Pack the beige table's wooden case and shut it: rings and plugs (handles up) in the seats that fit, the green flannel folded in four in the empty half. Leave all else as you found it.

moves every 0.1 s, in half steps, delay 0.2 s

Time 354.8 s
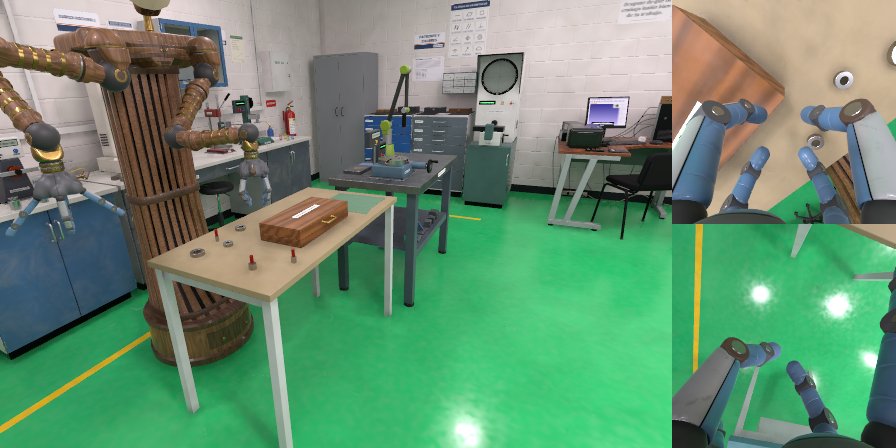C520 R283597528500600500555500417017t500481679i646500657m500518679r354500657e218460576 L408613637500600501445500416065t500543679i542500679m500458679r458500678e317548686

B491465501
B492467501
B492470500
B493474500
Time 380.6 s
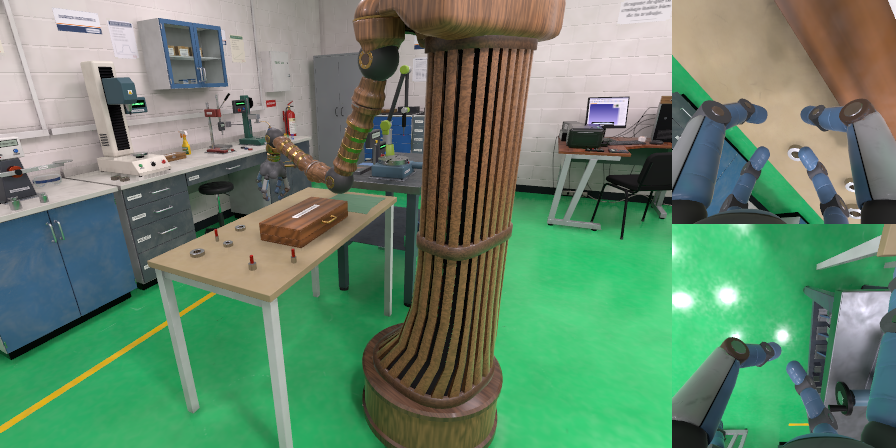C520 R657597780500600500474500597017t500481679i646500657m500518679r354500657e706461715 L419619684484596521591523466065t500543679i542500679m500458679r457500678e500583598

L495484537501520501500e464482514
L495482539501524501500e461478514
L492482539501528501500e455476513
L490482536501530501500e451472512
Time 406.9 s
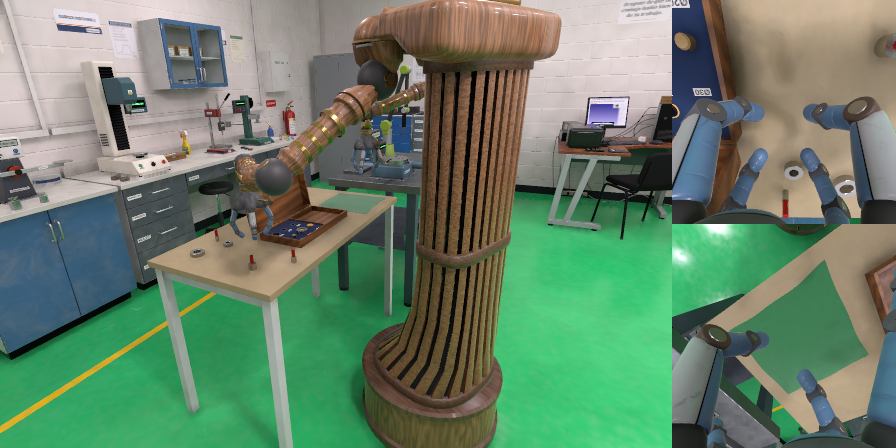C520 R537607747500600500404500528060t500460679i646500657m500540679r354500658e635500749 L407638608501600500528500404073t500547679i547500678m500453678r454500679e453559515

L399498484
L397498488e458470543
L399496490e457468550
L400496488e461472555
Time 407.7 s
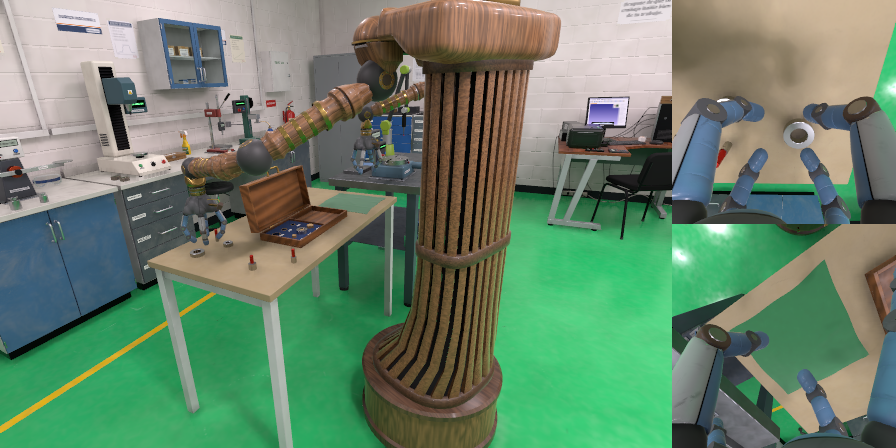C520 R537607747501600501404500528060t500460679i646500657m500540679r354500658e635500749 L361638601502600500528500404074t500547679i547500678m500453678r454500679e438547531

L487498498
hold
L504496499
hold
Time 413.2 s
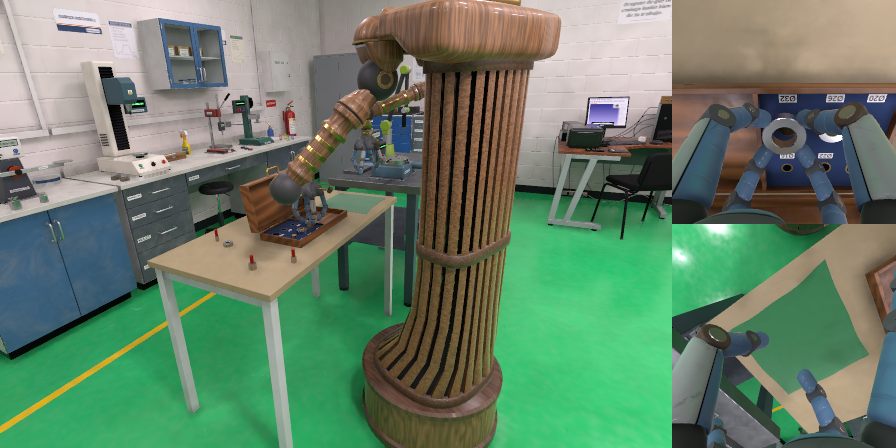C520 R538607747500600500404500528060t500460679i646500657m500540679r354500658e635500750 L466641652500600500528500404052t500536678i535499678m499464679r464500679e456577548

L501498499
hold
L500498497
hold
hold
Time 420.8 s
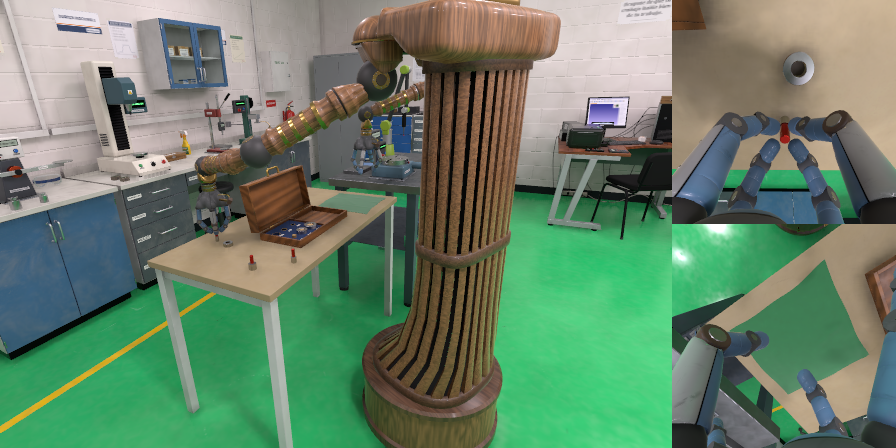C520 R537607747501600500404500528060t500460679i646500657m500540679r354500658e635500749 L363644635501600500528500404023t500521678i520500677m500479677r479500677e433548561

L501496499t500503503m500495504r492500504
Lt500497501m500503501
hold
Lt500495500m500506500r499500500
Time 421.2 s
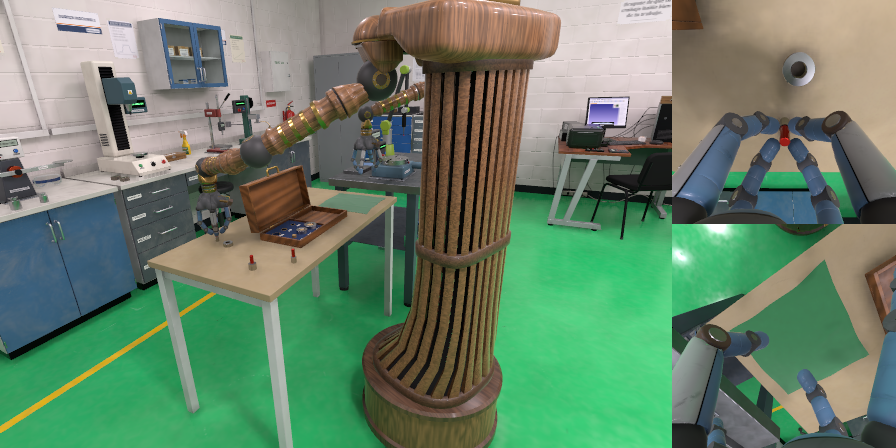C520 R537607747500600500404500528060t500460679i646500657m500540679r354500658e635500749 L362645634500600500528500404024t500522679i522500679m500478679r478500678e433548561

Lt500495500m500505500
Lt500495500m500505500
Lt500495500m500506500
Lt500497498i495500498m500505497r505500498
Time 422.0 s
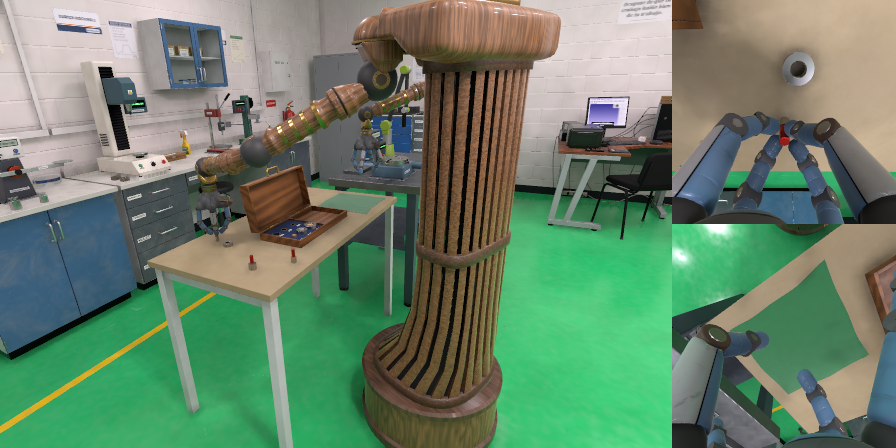C520 R537607747500600500404500528060t500460679i646500657m500540679r354500658e635500749 L362645634500600500528500404009t500514679i518500677m500486679r480500677e433548561

L512454492
L536452478
L565460462
R503498497 L583474452e520516415
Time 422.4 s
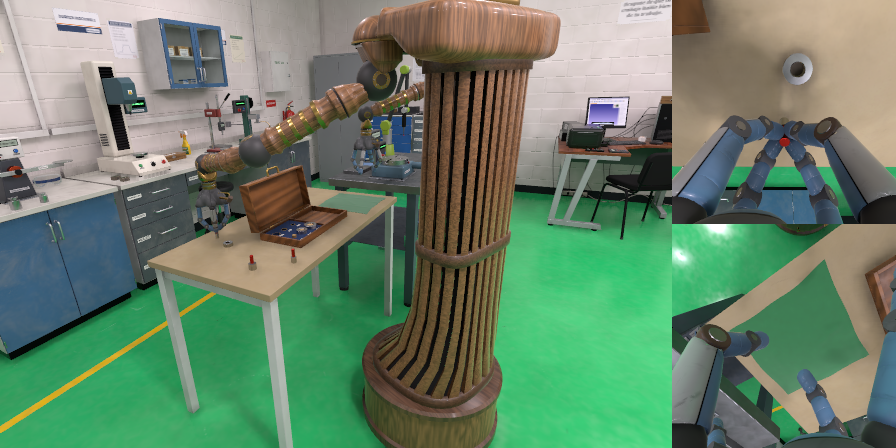C520 R537607747501600500404500528060t500460679i646500657m500540679r354500658e635500749 L363640634500600500528500404008t500513678i513500675m500486679r485500675e433547558

L589484449e525516418
L592490449e532522425
L592490449e536522429
L590490448e539520432
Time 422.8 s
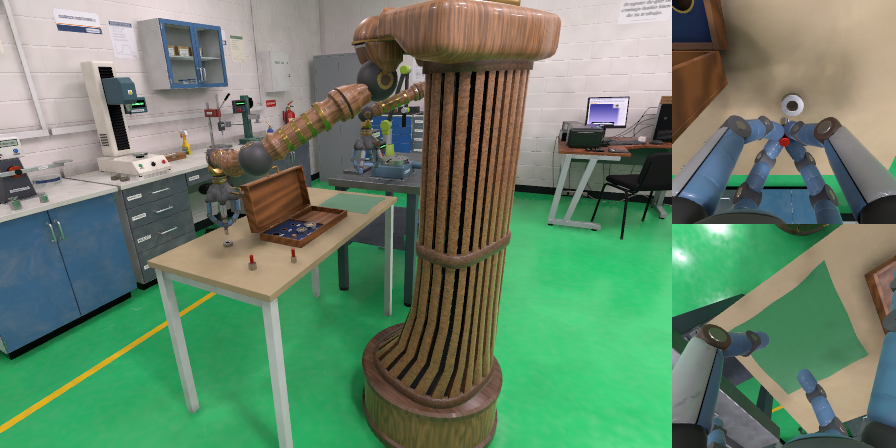C520 R537607747500600500404500528060t500460679i646500657m500540679r354500658e635500749 L379633624499600501528501404007t500513678i513500675m500486679r485500675e438550537

L593490448e540518437
L596490454e541518444
L598490465e538516455
L596490496
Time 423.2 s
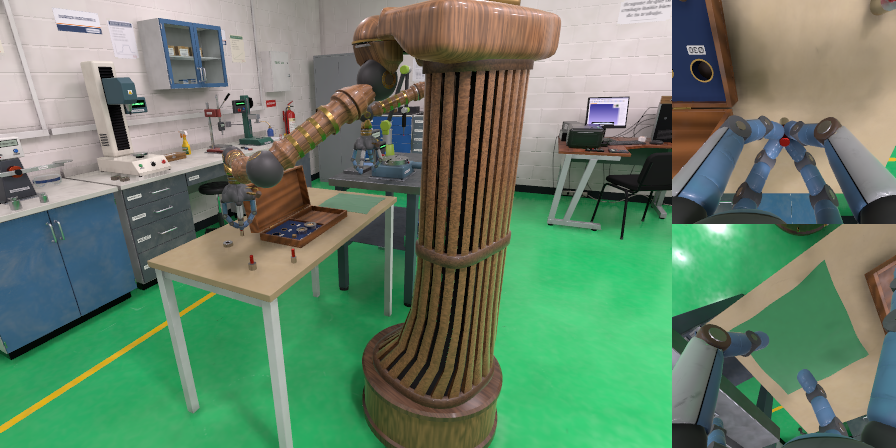C520 R537607747500600500404500528060t500460679i646500657m500540679r354500658e635500750 L399631613499600501528501404007t500513678i513500675m500486679r485500675e448555519

L594492528
L578496562
L558498582
L549500593t500488493i493501496m501517489r507500496
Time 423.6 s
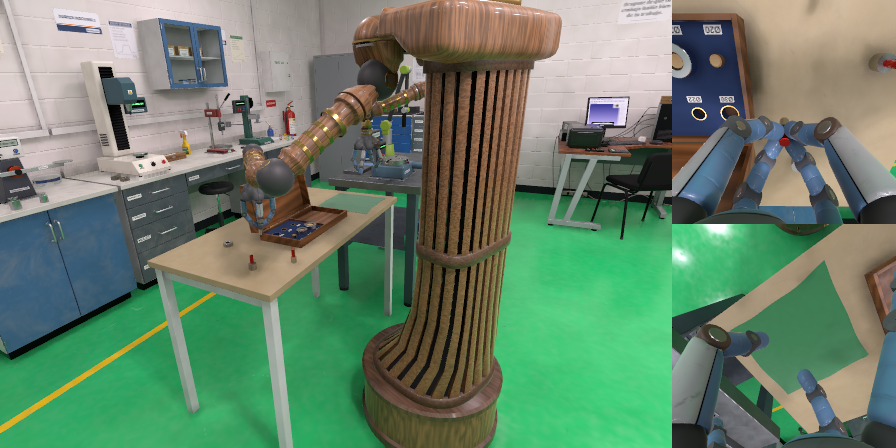C520 R537607747500600500404500528060t500460679i646500657m500540679r354500658e635500749 L420629612499600501528501404007t500513678i513500675m500486679r485500675e455560513

L545498594e470512586
L544498593e472510588
L542498591e477512591
L541498593e481510593
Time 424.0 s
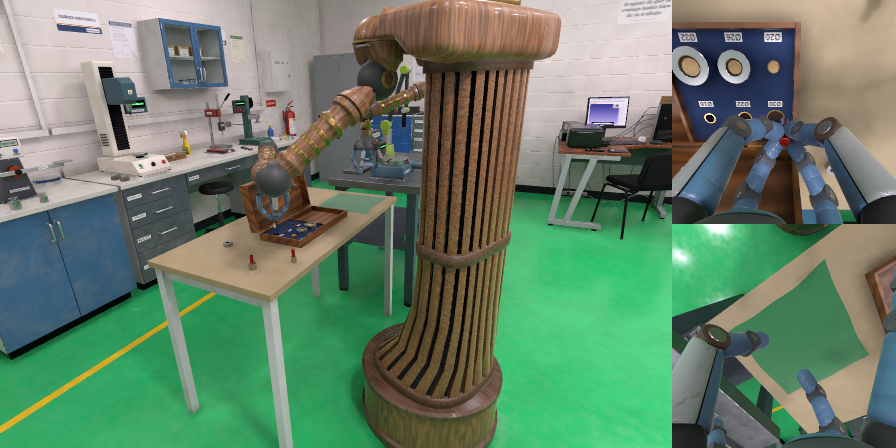C520 R537607747501600500404500528060t500460679i646500657m500540679r354500658e635500750 L431629632500600500528500404007t500513678i513500675m500486678r485500675e450564529

L541500593
L538508587
L533518572
L521530541
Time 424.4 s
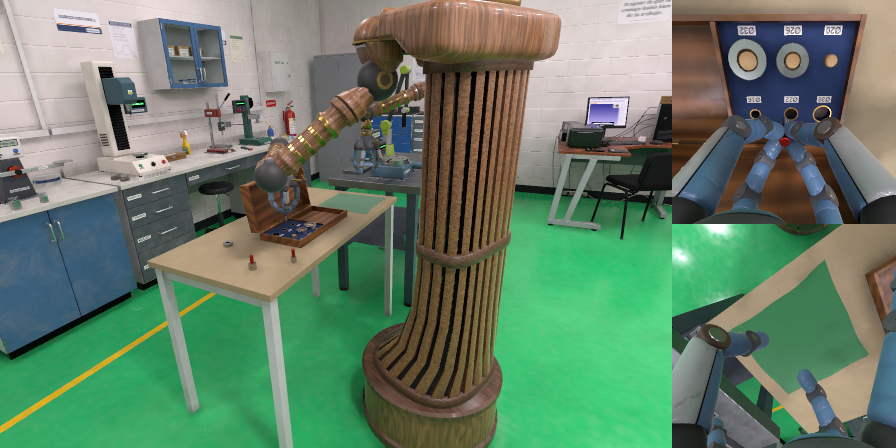C520 R537607747501600500404500528060t500460679i646500657m500540679r354500658e635500749 L440629652500600499528499404007t500513678i513500675m500486678r485500675e445566549

L506534513
L503522500
L502506496
hold
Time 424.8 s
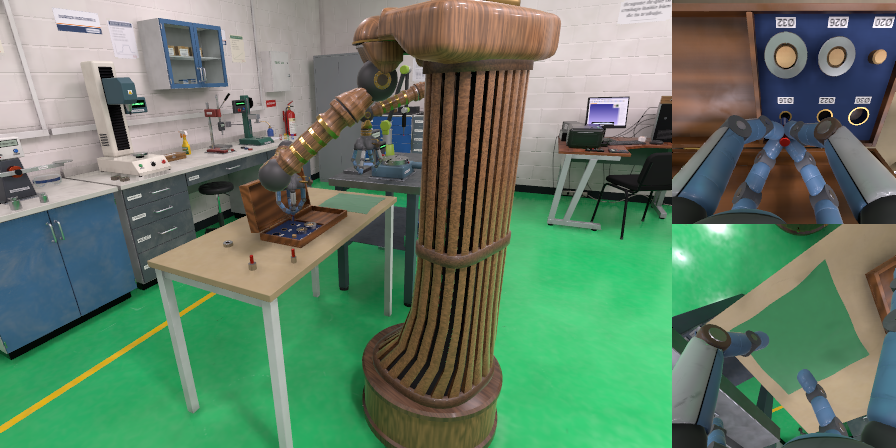C520 R538607748500600500404500528060t500460679i646500657m500540679r354500658e635500750 L444635663500600499528499404007t500513678i513500675m500486678r485500675e447569559

hold
hold
hold
L500498497
hold
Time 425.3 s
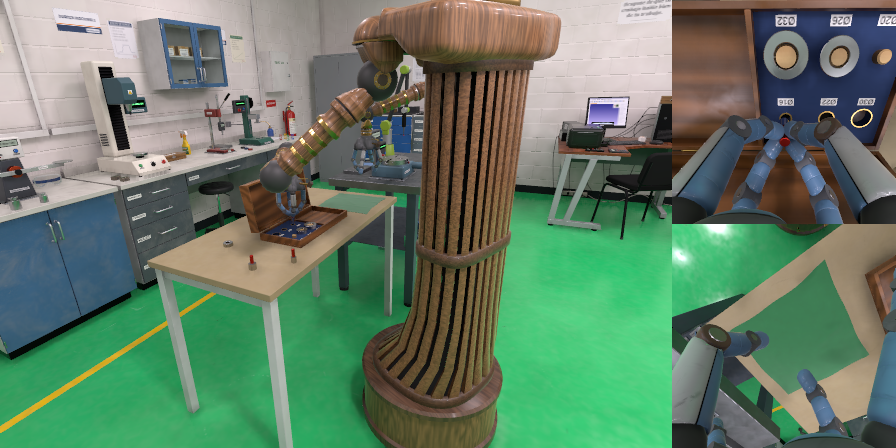C520 R538607747500600500404500528060t500460679i646500657m500540679r354500658e635500749 L444636663500600500528500404007t500513678i513500675m500486678r485500675e447569559

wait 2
L502500496
L502502493
L502504493
L502506496
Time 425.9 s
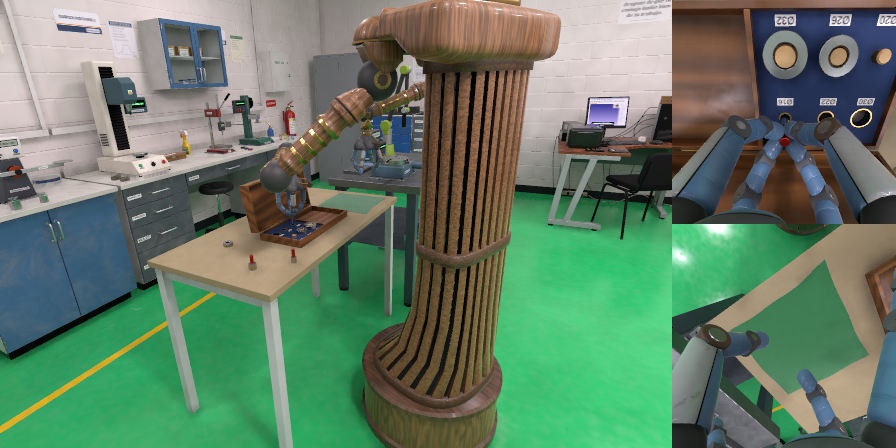C520 R537607747500600500404500528060t500460679i646500657m500540679r354500658e635500749 L444637663500600500528500404007t500513678i513500675m500486678r485500675e447569558

L501506499
L500508500
L501510499e498496507
L501512499
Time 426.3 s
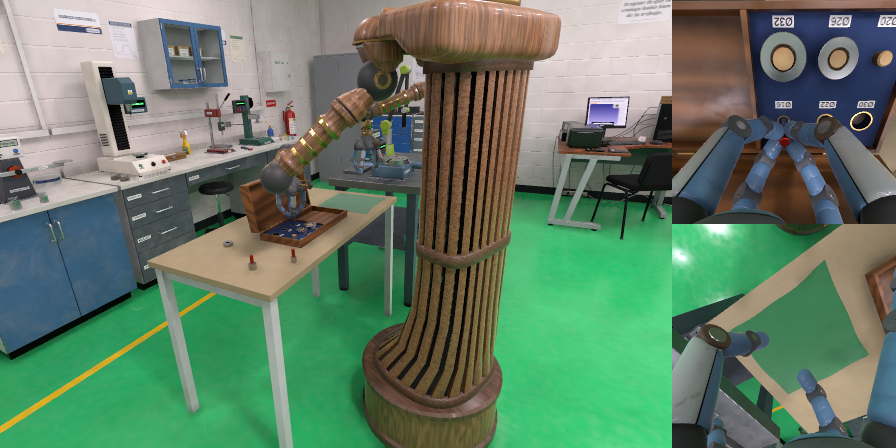C520 R537607747500600500404500528060t500460679i646500657m500540679r354500658e635500749 L444638662500600500528500404007t500513678i513500675m500486678r485500675e448570557

L500516497
L503518497
L501510499
L501502499
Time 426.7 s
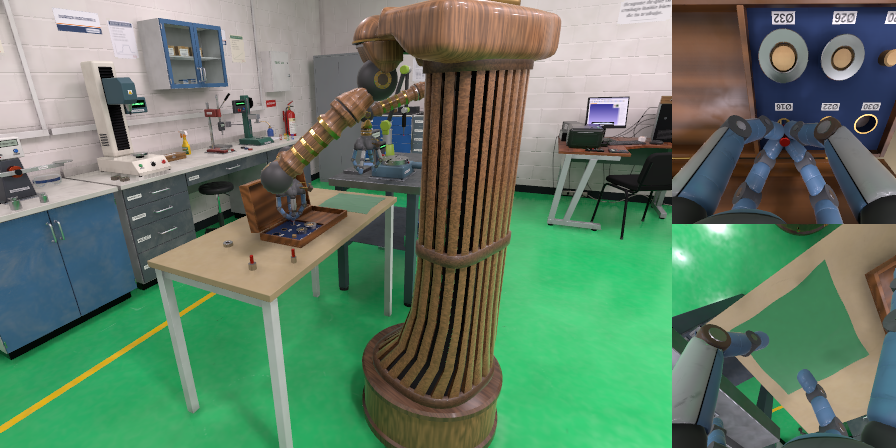C520 R537607747500600500404500528060t500460679i646500657m500540679r354500658e635500749 L444642662500600500528500404007t500513678i513500675m500486678r485500675e448570558

hold
hold
Lt500494496i497500498m500508495r503500498
Lt500501500i499500500m500501500r501500500
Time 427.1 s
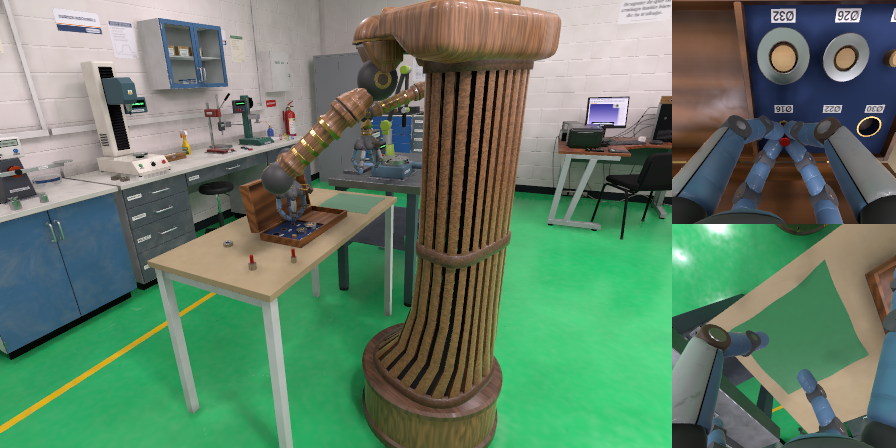C520 R538607747500600500404500528060t500460679i646500657m500540679r354500658e635500749 L444643662500600500528500404007t500513678i513500675m500486678r485500675e449571558

Li501500500m500499500r499500500
Lt500501500i502500500m500499500r498500500
Lt500502500i502500500m500498500r498500500
Lt500503500i503500500m500498500r497500500
Li502500500m500497500
Li500500499m500498500r500500499
Li498500500r502500500
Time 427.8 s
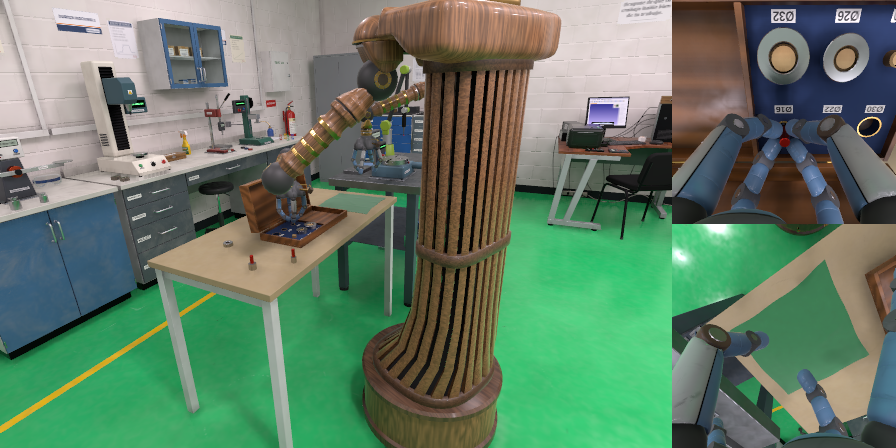C520 R537607747500600500404500528060t500460679i646500657m500540679r354500658e635500749 L444643662500600500528500404015t500517679i516500675m500483679r481500675e449571558

Li497500500r504500500
L502486496t500507500i504500502m500494500r496500502
L502466490i508500503m500493500r494500503
L503460468t500506500i509500503r493500503
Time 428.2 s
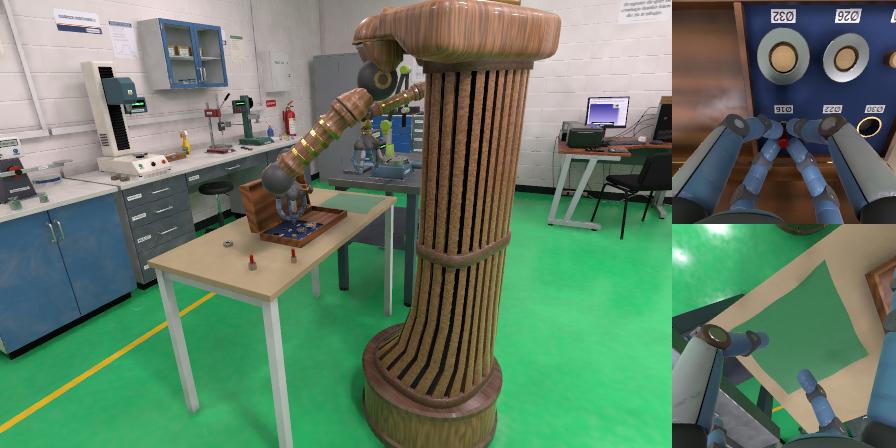C520 R537607747500600500404500528060t500460679i646500657m500540679r354500658e635500749 L444643662500600500528500404017t500518679i515500675m500481679r483500675e449571558

L507470431i506500502
L512482406i504500501r497500501e511498417
L512492394i502500501e516496407
L511494393e521494408
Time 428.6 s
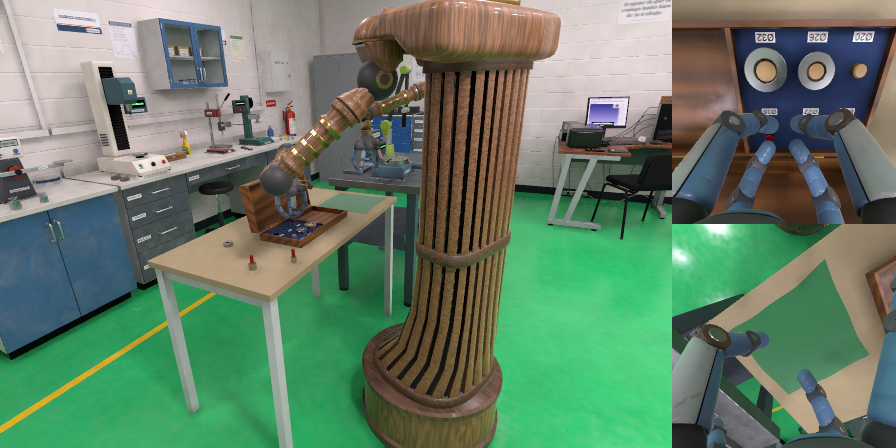C520 R537607748500600500404500528060t500460679i646500657m500540679r354500658e635500749 L445636652500600501528501404034t500525679i524500678m500472680r476500678e449570549

L512496394i501500501
L512496394
L512494394
L512494394
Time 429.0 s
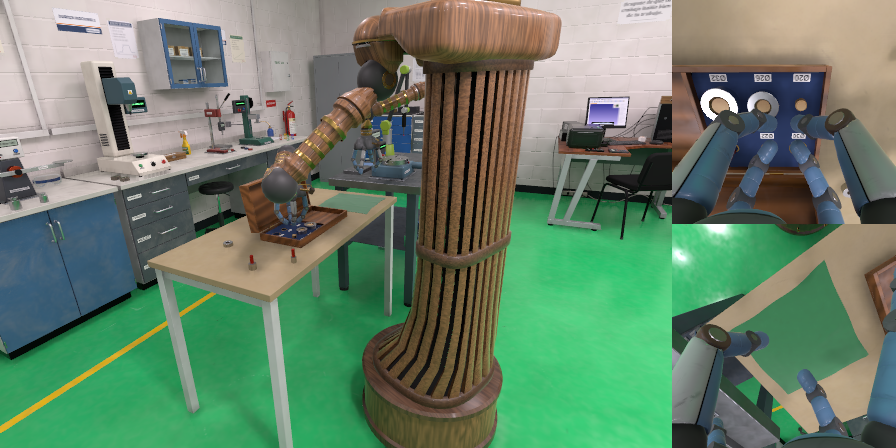C520 R537607747500600500404500528060t500460679i646500657m500540679r354500658e635500749 L448634629500600501528501404032t500525679i526500679m500474679r475500678e455569527

L512494394
L511494393
L512496394e541454411
L512496403e514422420
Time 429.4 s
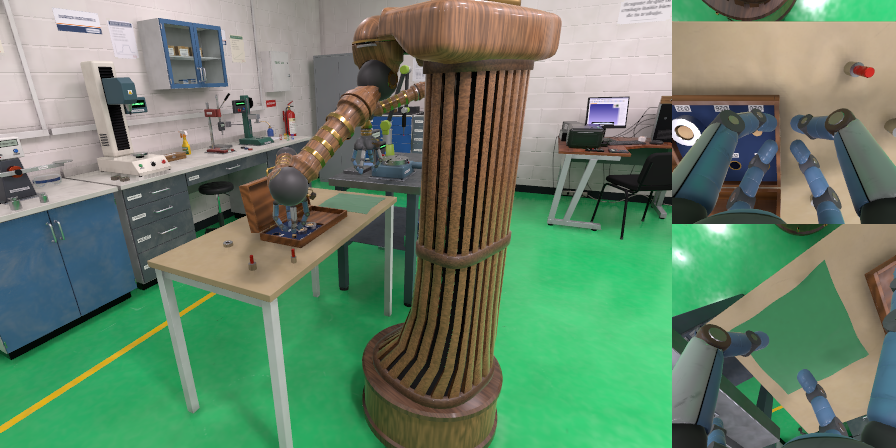C520 R537607747500600500404500528060t500460679i646500657m500540679r354500658e635500749 L450633605500600501528501404032t500525679i526500679m500474679r475500678e465564504

L509494421e480392437
L507494434e464380454
L507496439e468386465
L507496445e477402475
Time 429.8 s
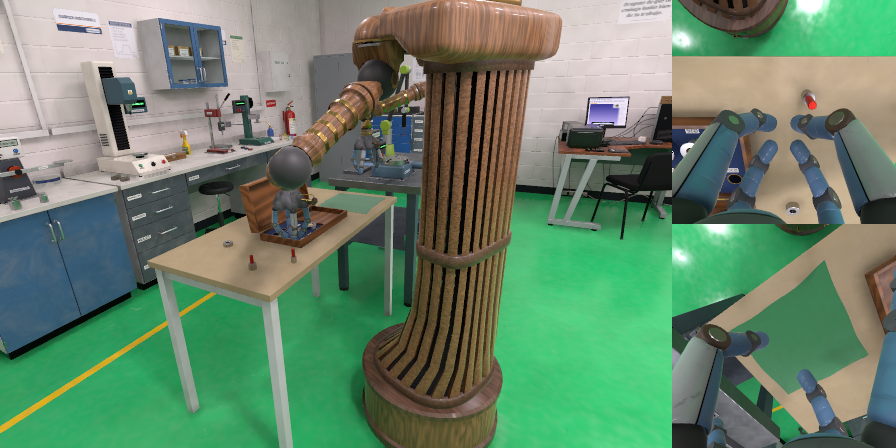C520 R538607747500600500404500528060t500460679i646500657m500540679r354500658e635500749 L452632586499600501528501404032t500525679i526500679m500474679r475500678e469547485

L506494462e484432488
L504496483e490470498
hold
hold
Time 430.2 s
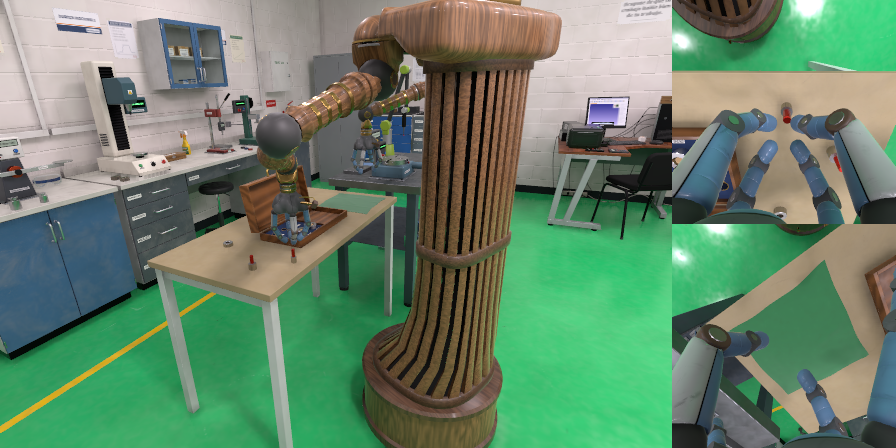C520 R537607747501600500404500528060t500460679i646500657m500540679r354500658e635500750 L453632576500600500528500404032t500526679i526500679m500474679r475500678e465526478

hold
L501498499
L503500497
L502514496e484490509
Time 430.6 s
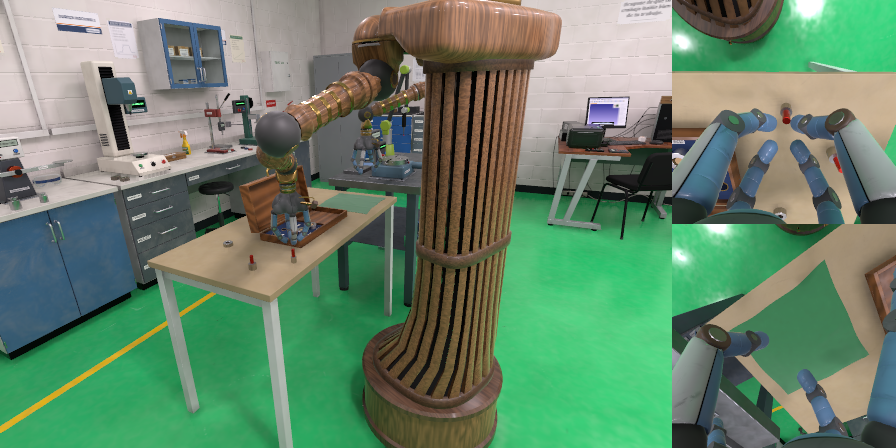C520 R537607747501600500404500528060t500460679i646500657m500540679r354500658e635500750 L453632576500600500528500404032t500525679i526500679m500474679r475500678e464525478

L503530494t500497500i497500500m500503500r502500500e469480520
L502540496t500498499i496500498m500503499r503500499e463480525
L502542496t500494497i490500495m500509496r509500496e463482528
L503536497t500499500i499500500m500501500r501500500e465484529
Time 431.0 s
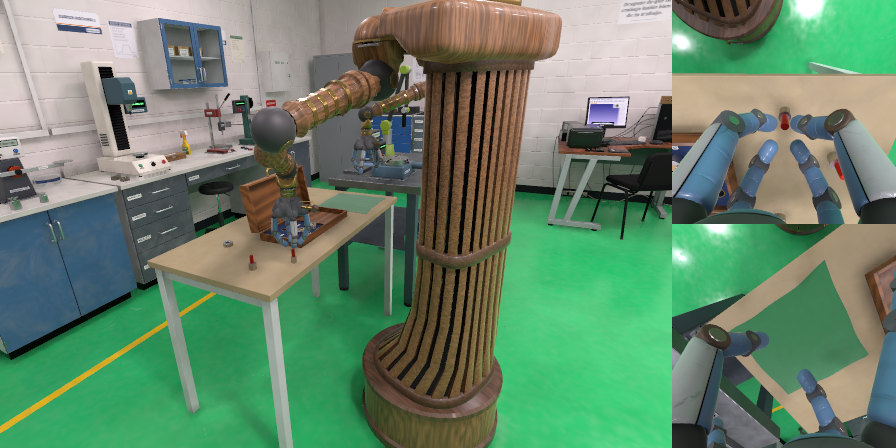C520 R537607747500600500404500528060t500460679i646500657m500540679r354500658e635500750 L454637575500600500528500404029t500524679i525500679m500475679r475500678e461523480

L503526500t500496499i495500498m500505498r504500498e468484527
L504512499t500494497i491500496m500509495r508500496e479490519
L503502497t500501501i501500501m500499501r499500501
Lt500504502i506500503m500495503r495500503
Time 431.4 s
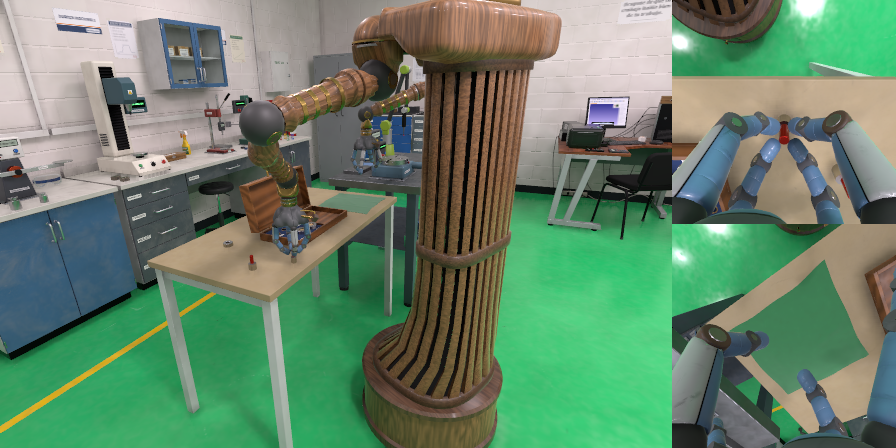C520 R537607747501600500404500528060t500460679i646500657m500540679r354500658e635500750 L453644575500600500528500404020t500520677i519500677m500481677r480500676e454519486

Lt500503503m500492504r492500504
Lt500497501
hold
Lt500495500
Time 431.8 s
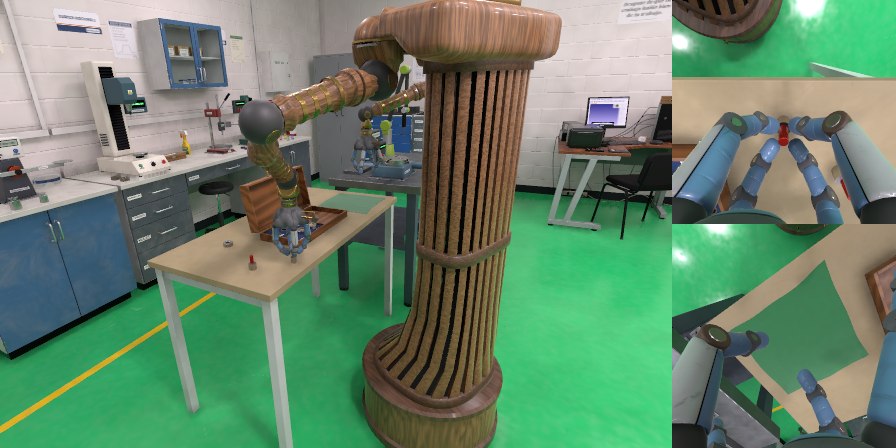C520 R537607747500600500404500528060t500460679i646500657m500540679r354500658e635500750 L453645575500600500528500404024t500521679i522500678m500478678r477500678e454518486

Lt500495500
Lt500495500
Lt500495500
Lt500495500
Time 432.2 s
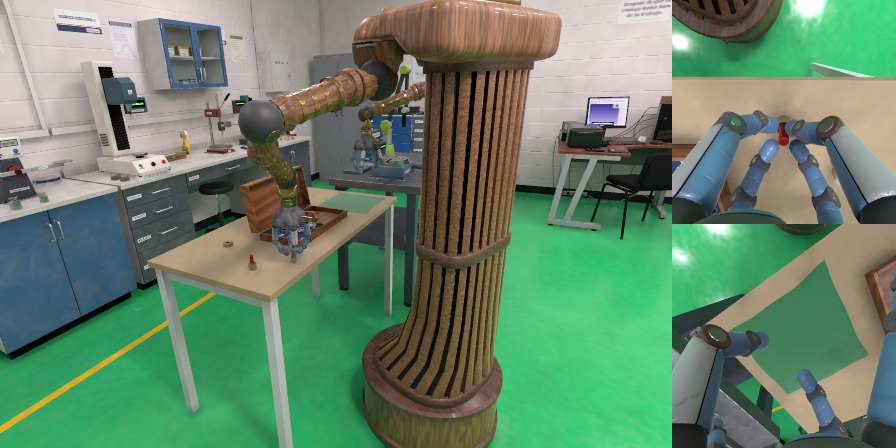C520 R537607747501600500404500528060t500460679i646500657m500540679r354500658e635500750 L453645575500600500528500404019t500515679i523500678m500477679r476500679e454518486

Lt500495500
Lt500495500
Lt500498499i497500499m500504499r504500499
Lt500495496i490500496m500510496r510500496
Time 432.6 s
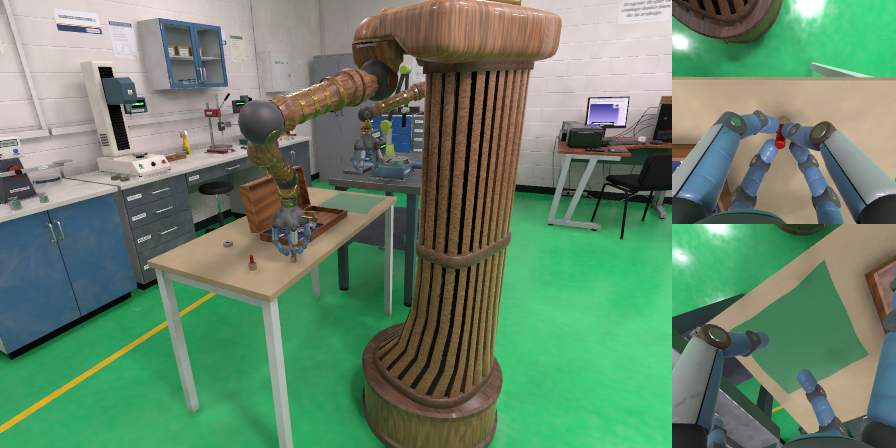C520 R537607747500600500404500528060t500460679i646500657m500540679r354500658e635500750 L453645575500600500528500404013t500509679i523500678m500477679r476500679e454518486

Lt500491493i484500492m500517492r516500492
Lt500489493i485500492m500517491r515500492
L503494500
L501476501
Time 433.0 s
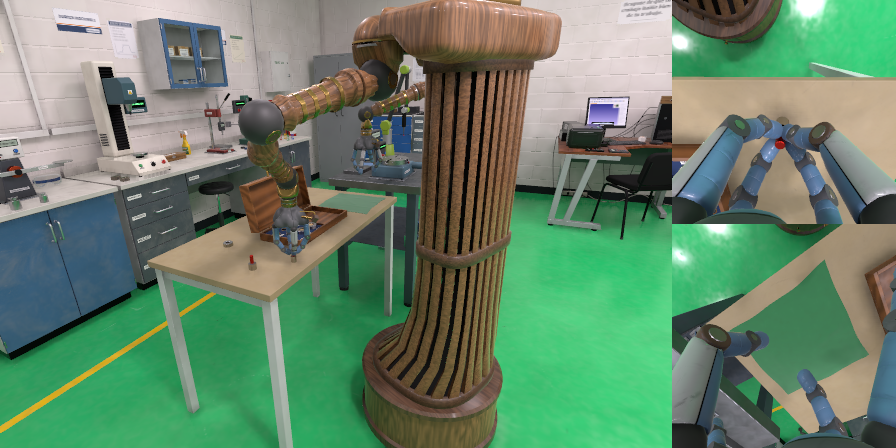C520 R537607747501600500404500528060t500460679i646500657m500540679r354500658e635500750 L453645575500600500528500404008t500507678i514500675m500480678r486500675e454518486

L500458508
L494454538
L486460567
L482474587
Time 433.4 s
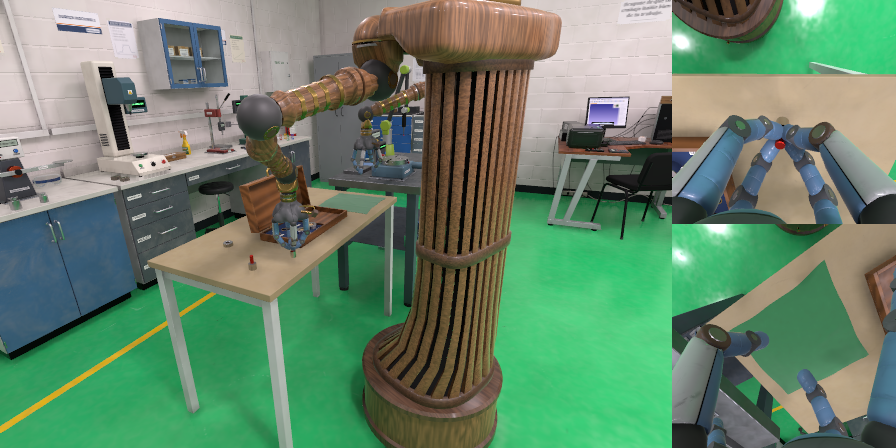C520 R537607747500600500404500528060t500460679i646500657m500540679r354500658e635500750 L453639576500600500528500404008t500507677i513499675m500480678r486500674e453515486

L479486595
L479490595e445520588
L479488595
L479488595
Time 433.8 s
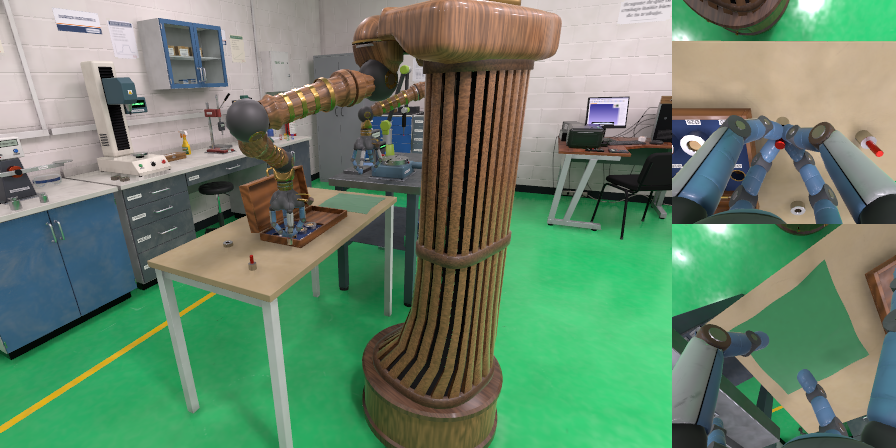C520 R537607747501600500404500528060t500460679i646500657m500540679r354500658e635500749 L448634596501600500528500404008t500507677i513499675m500480678r486500674e443518500

L481488595
L481488595
L480488597
L479490595e473510595
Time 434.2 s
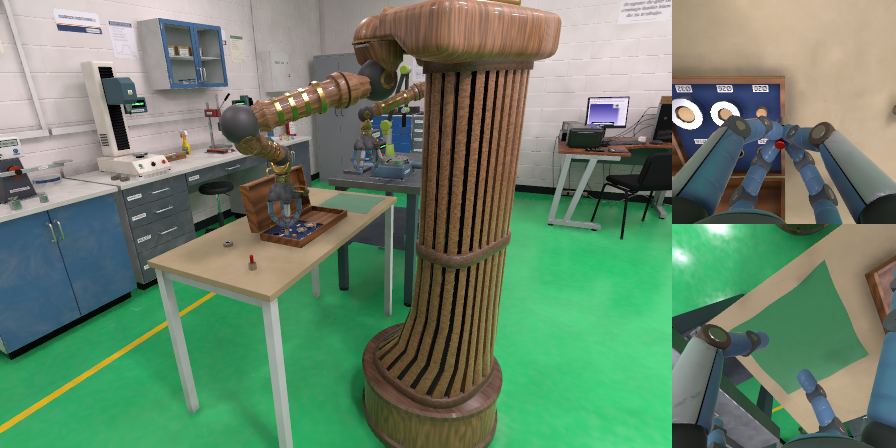C520 R537607747501600500404500528060t500460679i646500657m500540679r354500658e635500750 L443632618501600500528500404008t500507677i513499675m500480678r486500674e433522519

L479490595e476504595
L480500588
L484510574
L494524544
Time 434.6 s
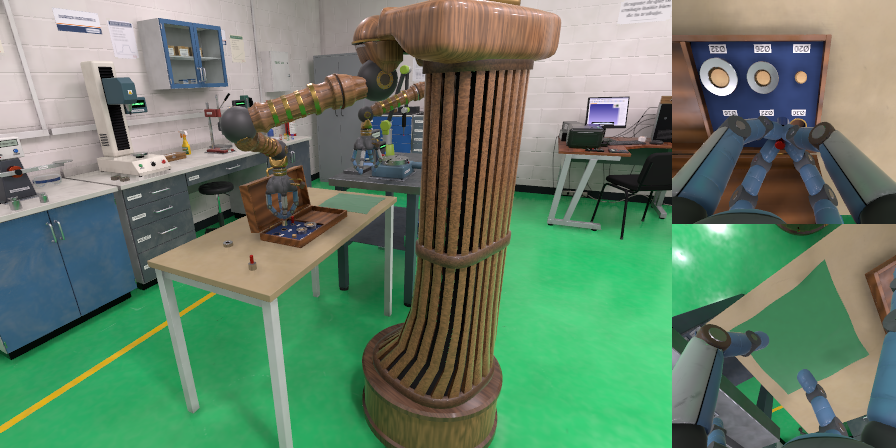C520 R537607747501600500404500528060t500460679i646500657m500540679r354500658e635500750 L437630639501600500528500404008t500507677i513499675m500480678r486500674e427524539

L499532514
L501524499t500491495
hold
hold
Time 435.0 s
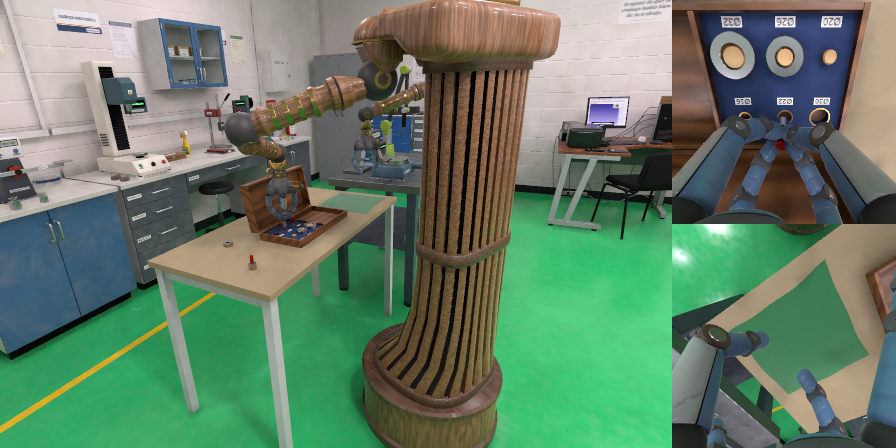C520 R537607747500600500404500528060t500460679i646500657m500540679r354500658e635500750 L436636648501600500528499404008t500507678i513499675m500480678r486500674e426529550

hold
L500500494
L502502490
L502502493
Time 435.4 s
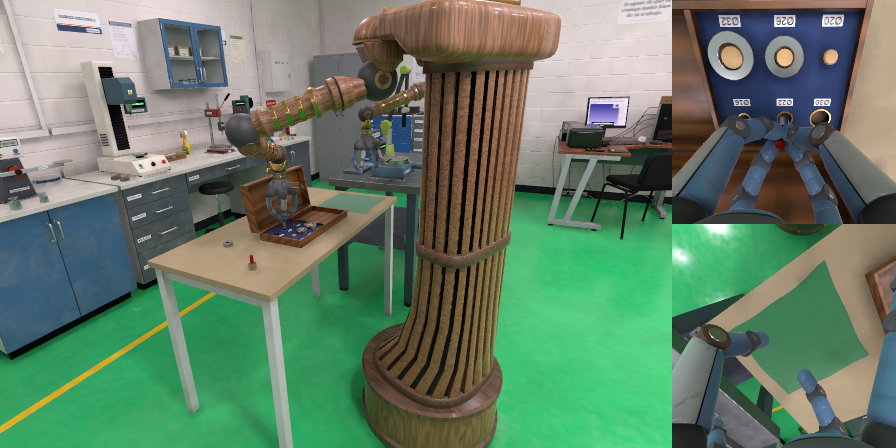C520 R537607747500600500404500528060t500460679i646500657m500540679r354500658e635500749 L436637648500600500528500404008t500507678i513499675m500480678r486500674e426530550

L502502496
L501506499
L501508499
L501510499
